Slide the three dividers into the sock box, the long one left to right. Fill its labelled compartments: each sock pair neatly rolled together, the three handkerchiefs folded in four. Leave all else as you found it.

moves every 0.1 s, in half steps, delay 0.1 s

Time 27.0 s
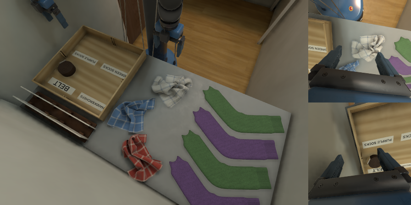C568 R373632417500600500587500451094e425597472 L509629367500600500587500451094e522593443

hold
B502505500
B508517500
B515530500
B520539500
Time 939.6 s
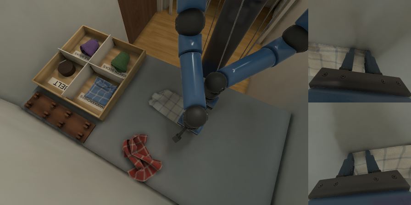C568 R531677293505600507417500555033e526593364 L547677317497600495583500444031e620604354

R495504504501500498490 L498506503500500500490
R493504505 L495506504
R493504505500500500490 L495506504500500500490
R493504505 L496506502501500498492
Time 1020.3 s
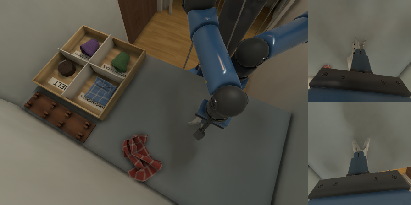C568 R542639290503600507413500550002e529574365 L557638315494599491586500448002e630582360

R495494501498506499500 L497494501501504498500
R487488502499510497500 L496488500501510498500
R485486503501512498500 L494486499499512497500
R485484503501514498500 L494488499499512497500
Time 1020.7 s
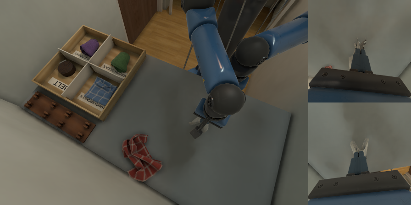C568 R540637291505600506417501555002e528574366 L556636315495599491582499443002e629583359

R484486504499514497500 L495488497501512498500
R485486505498514499500 L495488497501512498500
R484488507500514500500 L496488495499512497500
R483488509501514498500 L496488495499514497500
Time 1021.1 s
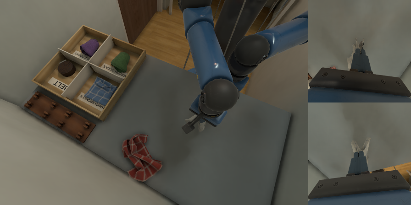C568 R536634292506600505423502564002e527575369 L555634315496600492577498436002e627583358

R483488509499518497500 L496488495499518497500
R483488509498522499500 L495488493498522499500
R482488511498526499500 L495488493498524499500
R481488512497526498500 L495488493497524498500
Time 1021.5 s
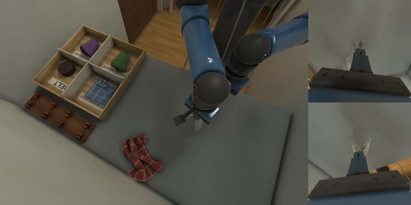C568 R532631294509600503435504576002e525577372 L554631313496600492566497425002e626583357

R479490513497524498500 L493488492497526498500
R479490513498524499500 L493490492498526499500
R479490513498524499500 L494490490498524499500
R479490513498526499500 L494490490497524498500
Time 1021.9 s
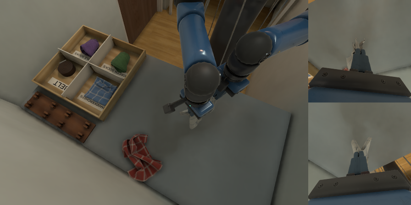C568 R528629297510599499450506586002e523579377 L553629311495599491550495414002e624583356

R481490512498526499500 L494490490497524498500
R481492512497524498500 L493492489497526498500
R482492511497524498500 L494492487497526498500
R484494512498526499500 L494492487497524498500
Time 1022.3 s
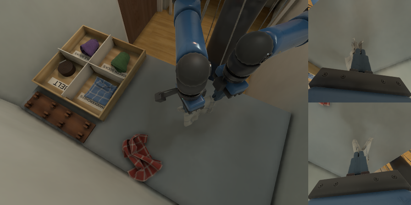C568 R524627299511599494467509594002e522580381 L551627308495599489532492406002e622583355

R485494510498524499500 L491494488498524499500
R483494509498524499500 L491496488498524499500
R485496510500524500500 L489496487497524501500
R485496510499524502500 L489494487499524502500
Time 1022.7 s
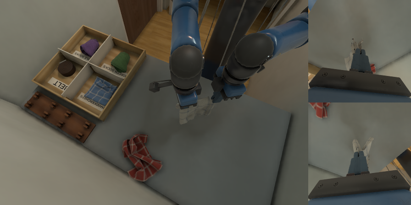C568 R520626301510599492486510598002e522581385 L549626306493599489514490402002e620584354

R485496510497524501500 L489494487499524502500
R488496509497526501500 L487496486497524501500
R488496509497526501500 L486496485498524499500
R488496509498524499500 L486496485498524499500
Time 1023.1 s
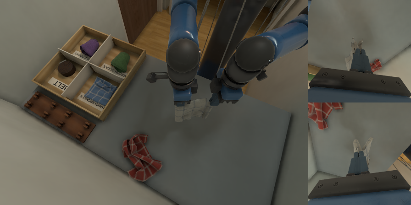C568 R517625303507599488505512599002e522582388 L546625302491599489496489401002e617584352

R488496509500524500500 L486496485497526501500
R488498509499524502500 L484496484497526501500
R489498507497524501500 L482496483497524501500
R489496507498524499500 L484498484498524499500
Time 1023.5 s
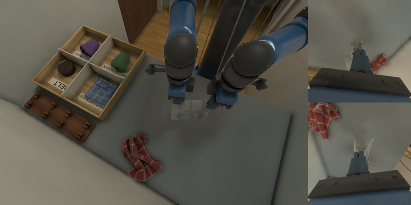C568 R514625305505599485523513596002e522582391 L543625299488599490477487404002e614583350

R490498510500524500500 L484498484498524499500
R491498508499524502500 L482498483499524502500
R492498507497524501500 L481498482499524502500
R492498507498524499500 L482498483497522501500
